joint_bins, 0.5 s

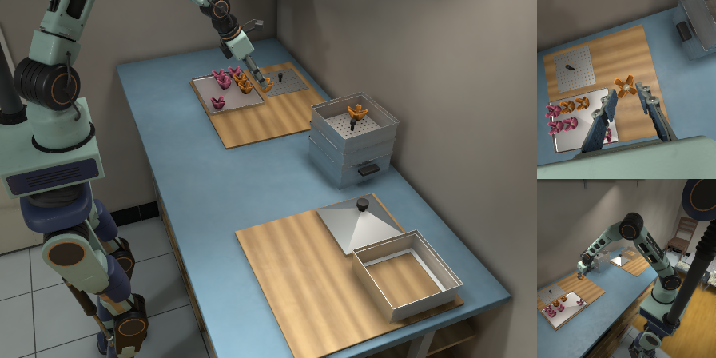R joints -39 36 -23 103 11 17 14, 614 185 1016, 46 1 -89, 1 -100 -1, 43. Torso joints 446. Base. Camera 118 -1148 1822, 28 71 -65, 93 -37 0

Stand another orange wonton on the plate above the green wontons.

196 119 157 99 131 157 75 75 128 128 128 128
